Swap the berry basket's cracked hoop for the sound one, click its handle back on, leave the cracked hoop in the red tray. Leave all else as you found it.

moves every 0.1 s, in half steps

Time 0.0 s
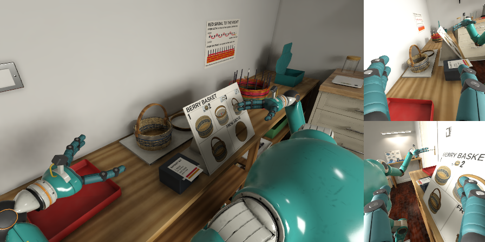C529 R574600435412506453453507588126t500425646i512574647m488574647e650663440 L442594359545506589584533456126t500575645i512426647m488426647e461645282

hold
R500496500e510492497 L500496500
R501484498e526474495 L501484498e499488504
R501470498e533456492 L501468498e500474507
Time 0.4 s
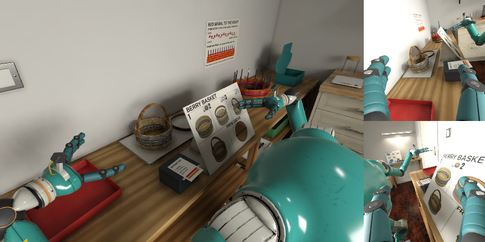C529 R574597434412506453453507588126t500425646i512574647m488574647e653660440 L442592358545506589583533456126t500575645i512426647m488426647e461643283

R500460500502500501500e532444494 L501456498502500501500e500462507
R500448500e527436500 L500446500e498452506
R500446500e520438503 L500446500e496452505
R500452500e516446499 L500452500e499454504
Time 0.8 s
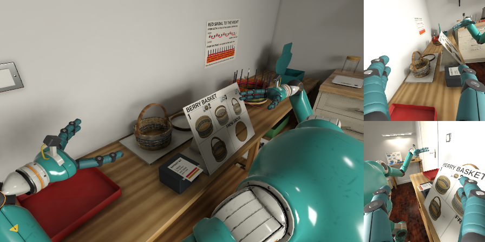C529 R574586434412506453453506588126t500425646i512574647m488574647e658647440 L442580358545506589583534456126t500575645i512426647m488426647e461634284

R501456498e512450497 L500456500e500456503
R501458498e511452496 L500458500e502456501
R500460500e509454494 L501460498e504458501
R502460501e509452494 L501458498e504456501
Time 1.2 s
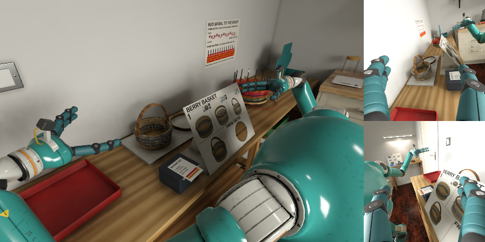C529 R575576434412506453453506588126t500425646i512574647m488574647e661636439 L442570358545506589583534456126t500575645i512426647m488426647e461624285

R502458501e509452494 L500458500e504454501
R500462500e509454492 L500462500e507456500
R498464499e511452488 L500464500e508456499
R499470502e512456484 L499472502e511458498
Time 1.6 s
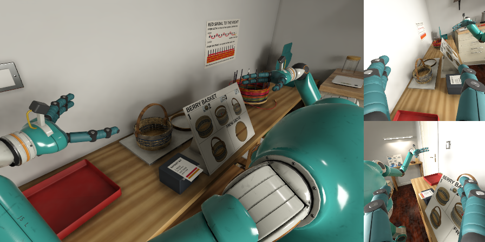C529 R575568434412506453453505588126t500425646i512574647m488574647e663625437 L442562358545506589583534456126t500575645i512426647m488426647e462614285

R498486503498500499500e512470484 L498490503498500499500e512474497
R498500503e510486490 L498504503
Re504498498
hold
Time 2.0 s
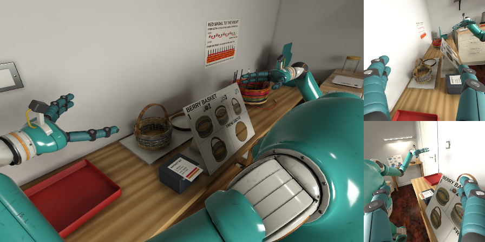C529 R574567435412506452453507588126t500425646i512574647m488574647e664622435 L441562359545506589583533456126t500575645i512426647m488426647e464611285

hold
hold
E500516
hold
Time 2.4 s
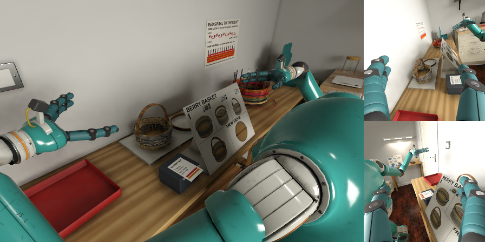C529 R574567435412506452453507588126t500425646i512574647m488574647e664621435 L442562359545506589583533456126t500575645i512426647m488426647e464611285

hold
L500498500
hold
hold
B502498500
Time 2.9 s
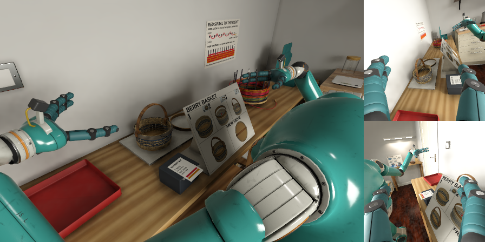C529 R574567435412506453453506588126t500425646i512574647m488574647e664621435 L442562359545506589583533456126t500575645i512426647m488426647e464611285

B509493500
B519485500
B527478500
B530476501
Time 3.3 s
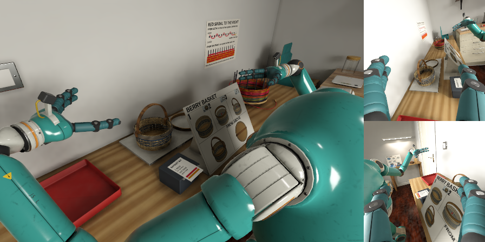C529 R573567443412506453453506588126t500425646i512574647m488574647e664621444 L441562367545506589583533456126t500575645i512426647m488426647e463611293

B525480501
B514489500
hold
R501496488
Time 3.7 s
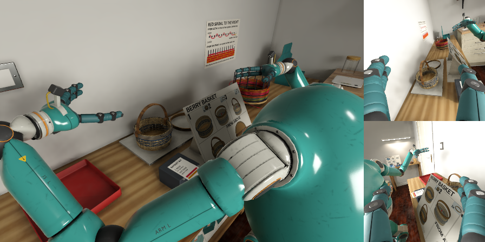C529 R572567453412506452453507588126t500425646i512574647m488574647e662621454 L440562377545506589583533456126t500575645i512426647m488426647e462611303

hold
hold
hold
hold
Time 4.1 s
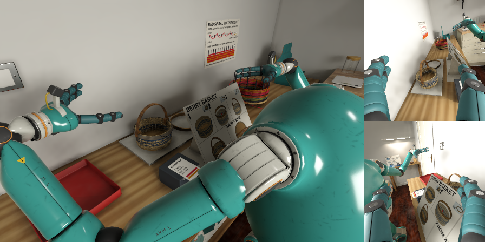C529 R572567453412506452453506588126t500425646i512574647m488574647e663621453 L440562376545506589583533456126t500575645i512426647m488426647e462611302

hold
R493498500502498497500t500504500i500496500m500496500 L502502507497500500500t500496500i500504500m500504500
R484496501506496495500t500512500i500488500m500488500 L504504515494500501500t500488500i500512500m500512500
R473494500510494493500 L505508524492500504500t500488500i500512500m500512500
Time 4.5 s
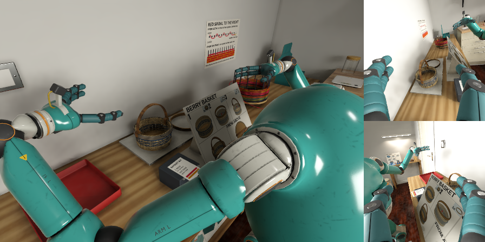C529 R570567452413510451451505587116t500433646i512566647m488566647e662619456 L440562379545509589583533455117t500568646i512434647m488434647e462610303

R464490498513492490500t500510499i500489499m500489499 L508512533488500506500t500490500i500511500m500511500
R452486497515488486500t500507499i500490499m500490499 L511514543484502505500t500493500i500511500m500511500
R442486497519486484500t500506500i500489500m500489500 L513516552480502507500t500494500i500511500m500511500
R434484498523484482500t500506500i500488500m500488500 L515518561477500508500t500494500i500511500m500511500
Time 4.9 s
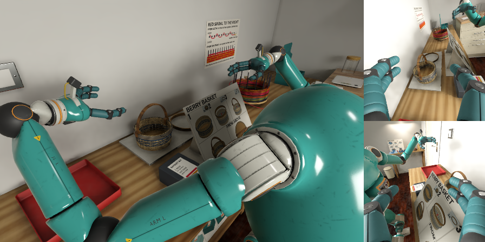C529 R559564452421525445443500582094t500442645i512553646m488553646e656606469 L443566389545523586581531450094t500558646i512447647m488447647e459606305

R431484499524484481500t500506500i500487500m500487500 L517520565476500509500t500494500i500511500m500511500
R430486497526484479500t500508500i500488500m500488500 L518520566476502509500t500493500i500511500m500511500
R430490500524484481500t500508500i500488500m500488500 L518520566476500509500t500492500i500511500m500511500
R432496501523486482500t500509500i500488500m500488500 L515522566476500509500t500491500i500512500m500512500
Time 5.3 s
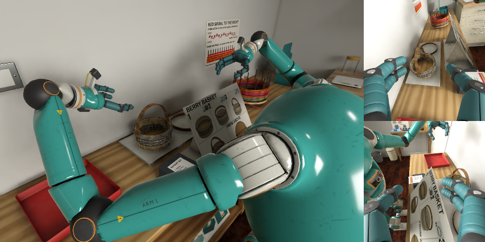C529 R544562451434547442432495573071t500450646i512539647m488539647e643583482 L447571403543542580579526444073t500550646i512460647m488460647e455599312

R432504501522486481500t500509500i500488500m500488500 L517520568476502509500t500491500i500512500m500512500
R432510501520486483500t500509500i500495500m500495500 L517520568476500509500t500491500i500511500m500511500
R432514501519486484500t500509500i500495500m500495500 L517522568476500509500t500492500i500505500m500505500
R433522503519488484500t500512500i500497500m500497500 L518520566476500509500t500489500i500504500m500504500
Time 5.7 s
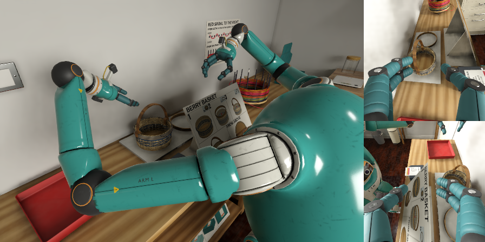C529 R529565452448564444424494564052t500461646i512531647m488531647e621574488 L451576418541559570576520438052t500540646i512470647m488470647e452591324

R432528504520488487500t500505500i500499500m500499500 L518520566476500509500t500488500
R435532504517488488500t500509498i500491498m500491498 L517520568476502509500t500492498i500509498m500509498
R435534504518488486500t500503500i500499500m500499500 L519522569476502509500t500497500i500501500m500501500
R435536507518490486500t500508499i500495499m500495499 L517520568476500509500t500498500
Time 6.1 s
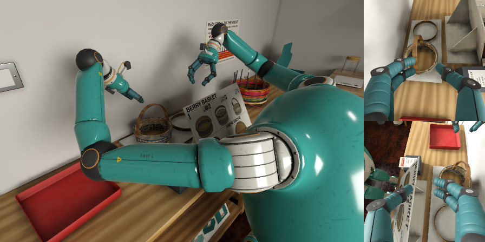C529 R515572453461576448417495556039t500469645i512526646m488526646e601571487 L455581433537574557574513434038t500530645i512475646m488475646e452584340

R435538507517490488500t500519495i500488497m500488497 L517520568476500509500
R435536507517490488500t500501501i500502501m500502501 L520520567476502509500i500498500m500498500
R435536507518488486500 L520522567476502509500
R439534505517490488500 L517520565477500510500
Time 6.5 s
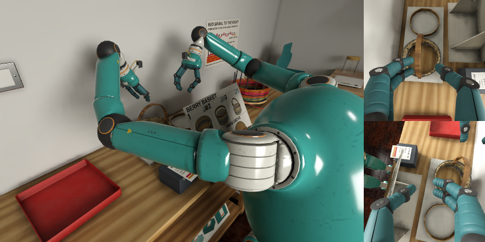C529 R502579454472585454413498549031t500475645i512524646m488524646e584568482 L458586445533584543573506432040t500529646i512472647m488472647e456575358

R445532504516492489500 L515518556480500510500
R453526503513492492500 L513514547484500508500
R462520501512492494500 L510512540486500505500
R473514503508496496500 L507510528489500504500
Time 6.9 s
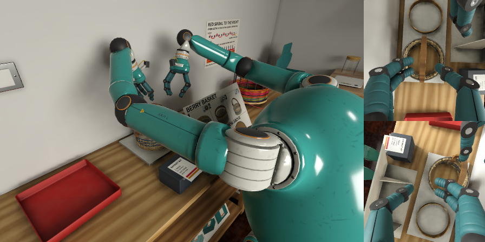C529 R491586455482591462409500542039t500471646i512527647m488527647e571565476 L461590457528591530572500431040t500529646i512472647m488472647e465567373

R482510504505498496500 L505506516494500505500
L503502510
L500500503500500500500
hold
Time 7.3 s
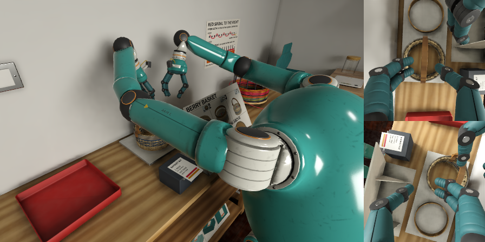C529 R490587455483591463409500542039t500471646i512527647m488527647e568564474 L462590458527592528572500431040t500529646i512472647m488472647e467565376

R498500499
hold
Re509480504
Re515462506
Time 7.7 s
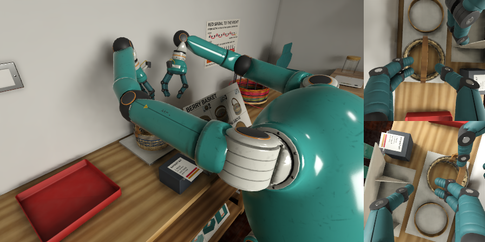C529 R489587455483591463409500542039t500471646i512527647m488527647e569563474 L462590458527592528572500431040t500529646i512472647m488472647e467566376

R502500501e518456506
R502500501e515458504
Re514458501
Re510456497
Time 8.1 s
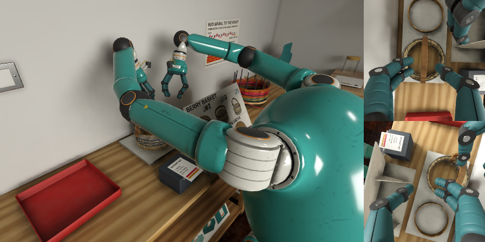C529 R490587455483591463409500542039t500471646i512528647m488528647e572553475 L462591458527592528572500431040t500529646i512472647m488472647e467566376

Re509456494
R500500503e508460493 L500500500
Re504460491
Re506462489
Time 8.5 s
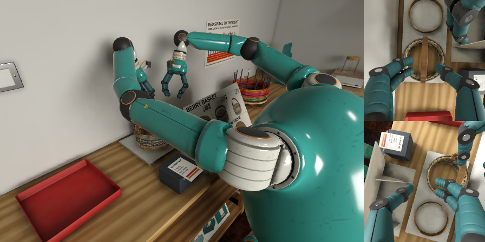C529 R489587455483591463409500542039t500471646i512528647m488528647e574544473 L462590458527592528572500431040t500529646i512472647m488472647e467565376

Re502460487
R502500501e501460486
Re503472490
hold
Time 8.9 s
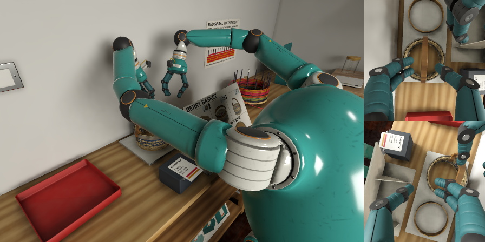C529 R489587455483591463409500542039t500471646i512528647m488528647e574536471 L462590458527592528572500431040t500529646i512472647m488472647e467565376

hold
hold
hold
R500512497
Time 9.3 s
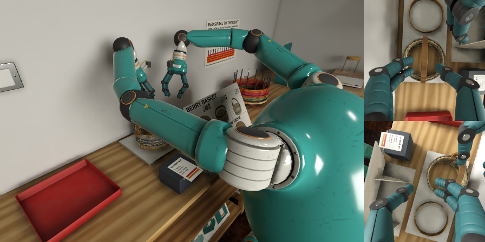C529 R489587455483591463409500542039t500471646i512528647m488528647e574536471 L462590458527592528572500431040t500529646i512472647m488472647e467565376

R498526496
R496548495
R493564492
R492582491e491530506
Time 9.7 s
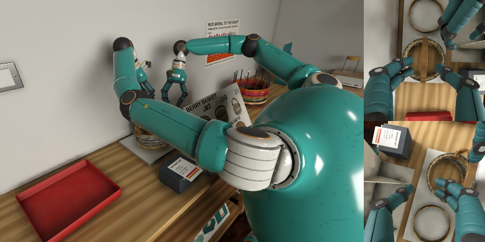C529 R489597454483591463409500542039t500471646i512528647m488528647e573541472 L462590458527592528572500431040t500529646i512472647m488472647e467565376

R491590488e486534505
R493586490e486538505
R493572492e488534503
R495552494e490524500
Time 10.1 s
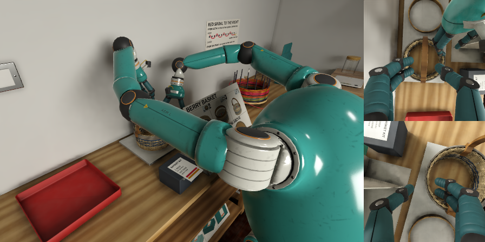C529 R486614452483591463409500542039t500471646i512528647m488528647e570548473 L462590458527592528572500431040t500529646i512472647m488472647e467565376

R496536495
R497514498
hold
hold
hold
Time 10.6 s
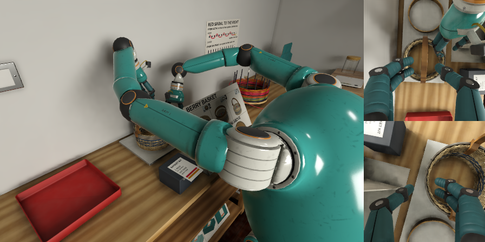C529 R486620452483591463409500542039t500471646i512528647m488528647e569551473 L462590458527592528572500431040t500529646i512472647m488472647e467565376

hold
R497506498t500505500i500495500m500495500 L498508499
R492516494t500506500i500494500m500494500 L497520498t500495500i500504500m500504500
R489530492t500506500 L496532495i500505500m500505500
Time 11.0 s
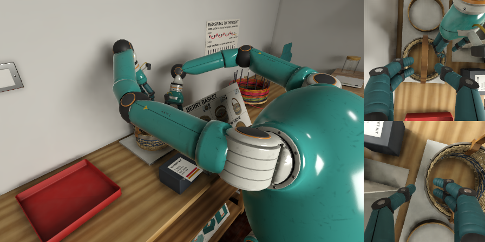C529 R485622451483591463409500542031t500476646i512523647m488523647e569552472 L461593458527592528572500431036t500527646i512473647m488473647e467567375

R490540493t500502500i500499500m500499500 L496538492500502500500t500494500i500505500m500505500
R495544496t500509497i500493498m500493498 L492540491t500499500i500501500m500501500
R498544499t500502500i500497500m500497500 L492536491t500491497i500506498m500506498e493532490
R500536500t500508497i500494498m500494498e496514499 L493528492t500499500i500503500m500503500
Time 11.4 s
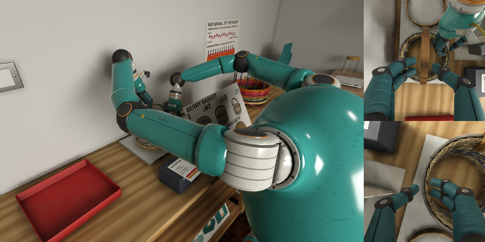C529 R484631450483591463409500542020t500481645i512519646m488519646e566557472 L460601456527592528572500430025t500520645i512478646m488478646e465573373

R500524500t500498501i500500501m500500501 L496522495t500492498i500506499m500506499
R500510500 L498510496t500488496i500509498m500509498
Ri500502501m500502501 Lt500502501i500499501m500499501
L500500500
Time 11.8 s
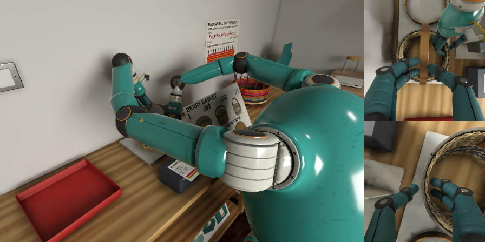C529 R484634450483591463409500542022t500480645i512519647m488519647e566559472 L459603455527592528572500430016t500516644i512482646m488482646e464575372

Rt500504500i500495500m500495500 Lt500500501i500501500m500501500
Lt500482493i500514495m500514495
Rt500505500i500495500m500495500 Lt500468483i500525489m500525489
Rt500505500i500494500m500494500 Lt500502501i500498501m500498501
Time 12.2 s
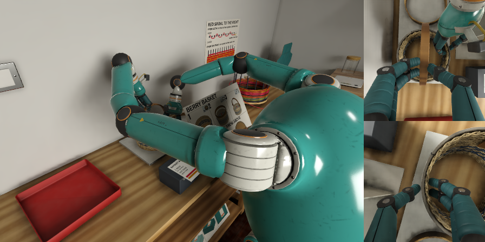C529 R484634450483591463409500542014t500484645i512515647m488515647e566559472 L459603455527592528572500430010t500513643i512485645m488486645e464575372

Ri500499500m500499500 Lt500490496i500508498m500508498
Rt500505500 Lt500477488i500518493m500518493
Rt500501500i500498499m500497499 Lt500468480i500525488m500525488
Rt500513494i500486495m500486495
Rt500524486i500476489m500476489 Lt500469480i500525487m500526487
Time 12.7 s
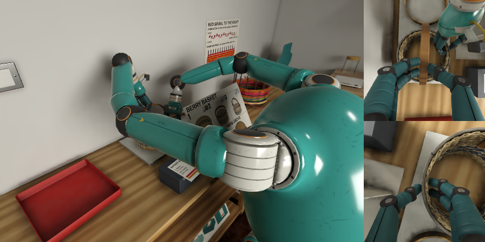C529 R484634450483591463409500542009t500488645i512514647m488514647e566559472 L459603455527592528572500430009t500512644i512486645m488486645e464575372

Rt500533478i500469484m500469484
Rt500531479i500471484
Rt500529481i500470484m500470484
hold
Rm500470483
hold
L500498500
R500504500 L500490500
R500508500 L500480500
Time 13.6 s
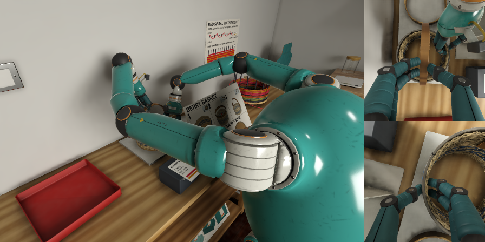C529 R484634450483591463409500542004t500491643i512512647m488512647e566559472 L459603455527592528572500430009t500512644i512486645m488486645e464575372

R501510498 L499472502
R506514499 L497468500
R503514500 L500472500
R503512500 L500472500
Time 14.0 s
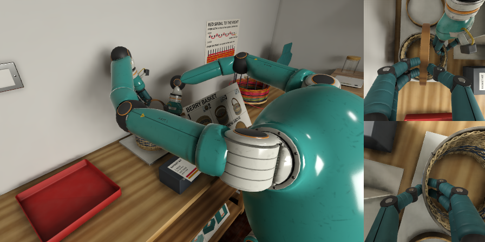C529 R483634450482591463409499542004t500491643i512512647m488512647e566559472 L459597455527592528572500430009t500512643i512486645m488486645e465571373

R503506500 L499470502
R503502500 L499472502
L500482500
Rt500528482i500470483
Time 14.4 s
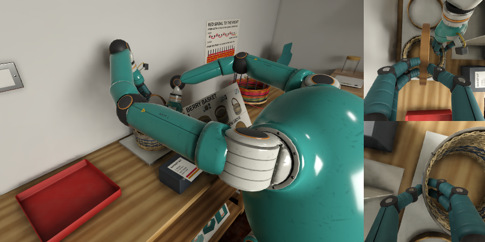C529 R484634450483591463409500542004t500491643i512512647m488512647e566559472 L459592455527592528572500430009t500512643i512486645m488486645e465567374

R500500500 L500500500
hold
Rt500522488i500477488m500476488 L500500500500498500500t500472483i500524489m500524489
R500500500t500508497i500492497m500492497 L498500493500492500500t500477488i500519492m500520492
Rt500499500i500501500m500501500 L494500485500484500500t500482491i500515494m500516494
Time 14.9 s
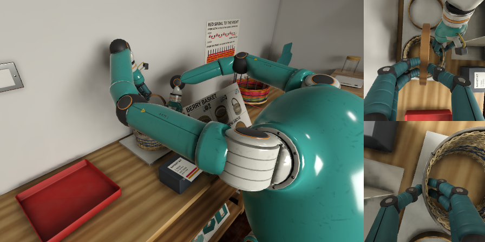C529 R484633450483591463409500542004t500491643i512512647m488513647e566559472 L459591455526592529573500432009t500512643i512486645m488486646e465568373

R500500500t500498500i500502500m500502500 L490500473500474500500t500485494i500513495m500514495
Rt500497500i500503500m500503500 L487500463500464500500t500487495i500512496m500512495
Rt500496500i500503500m500503500 L482500454500454500500t500488495i500511496m500511495
R500498500t500490501i500507500m500507500 L483500450499448502500t500489495i500510496m500510496
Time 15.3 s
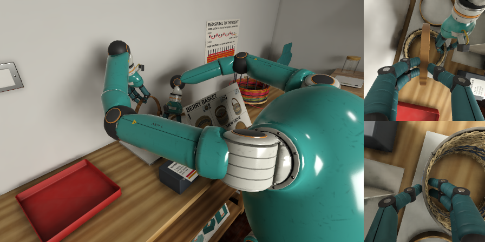C529 R484633450483591463409500542011t500487644i512515647m488516647e566559472 L456591447518592535589500454011t500513644i512485646m488486646e458573362

R500488500t500489501m500505499 L482500447499446502500t500489496i500509497m500509497
R500472500t500493501i500504499 L481498448502446501500t500490496e479518444
R499452502 L479498447502446501500i500508497m500508497e484516448
R498440503500504500500t500500501 L481500448500446500500t500490496e486506452
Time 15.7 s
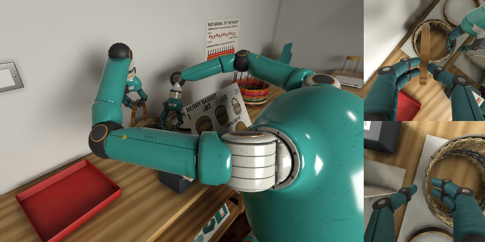C529 R484628450483591463409500542026t500478645i512521646m488521646e567556472 L451591436501592539600502493011t500514645i512485646m488485646e453577349

R496448512500522500500 L481498448500444500500e485488449
R494468521500542497500 L481500448497444500500t500491496e487482450
R492484531499556494500 L481498448499446502500e489478454
R489496534499564494500 L481500448500446500500e491474456
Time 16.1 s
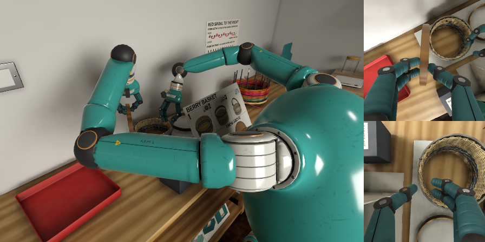C529 R482620455475592469425502566026t500478646i512521646m488521646e570549472 L447591424484592535594503534011t500514645i512485646m488485646e450574338

R489500534499566494500 L480500450500446500500e494476461
R491498536499566494500t500503500i500497500m500497500 L481502451500448500500e497478468
R491498536501566496500t500504499i500499500m500498500 L485520459499456502500e497492470
R489502534501566496500t500502500i500498500m500498500 L488542469499466502500
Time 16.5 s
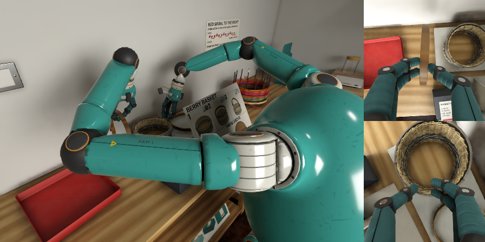C529 R480620462467593483465505594022t500480645i512519646m488519646e570542471 L442593414472592527574503567011t500514645i512485646m488485646e449570330

R487498535499568494500t500504499i500498500m500498500e485468474 L492568481498480499500
R488498536499568494500t500507498i500495499m500495499e477468468 L496588492498492499500
R487498535501568496500t500499500i500499500m500499500e475482474 L500586497
R489502532499564494500e474496478 L503572500
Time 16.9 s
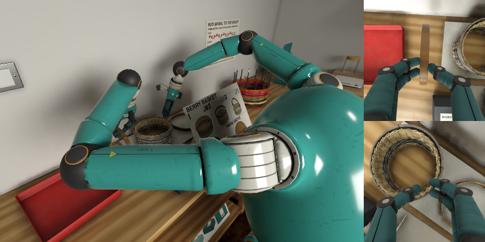C529 R477620470467594499516506599014t500485644i512517646m488516646e566537465 L441610411470592524568503574011t500514645i512485646m488485646e449577327

R489496532501558496500m500502501e478502483 L502552501
R491498526501550496500e479506484 L500542500
R494502518500536497500 L500536500
R493498512501524498500 L500528500
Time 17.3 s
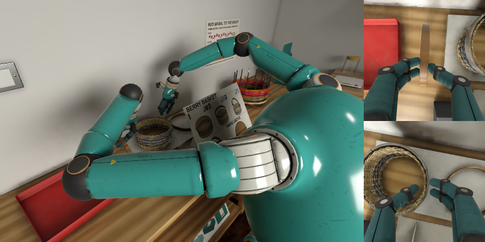C529 R475620476472595510551506586020t500481645i512518646m488518647e562538462 L441620411470592524568503574011t500514645i512485646m488485646e449582325

R498500506501512498500 L500516500
hold
hold
L500504500500500500500
Lt500493497i500505498m500505498
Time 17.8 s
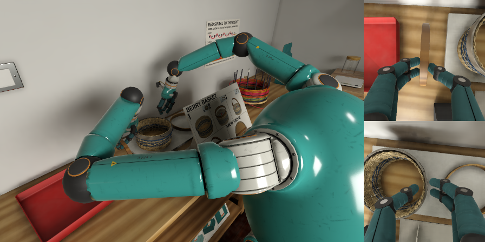C529 R475620477473595512555505583020t500481645i512518646m488518647e561538461 L441622412470592524568503573011t500514644i512486646m488486646e450583325

Lt500498499i500502499m500502499
Lt500501500i500499500m500499500
Lt500502500i500498500m500498500
Lt500503500i500497500m500497500
Lt500503500i500496500m500496500
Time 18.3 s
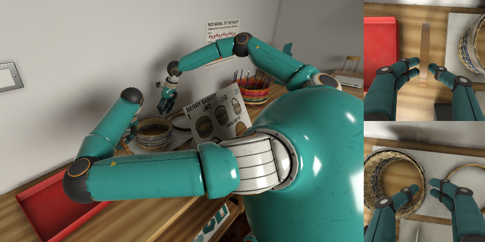C529 R475620477473595512555505583020t500481645i512518646m488518647e561538461 L441622412470592524568503573017t500517645i512483646m488483646e450583325

Lt500503500i500497500m500497500
Lt500504500
L501498498t500503501i500499501m500499501
L504488495t500503501i500499501m500499501
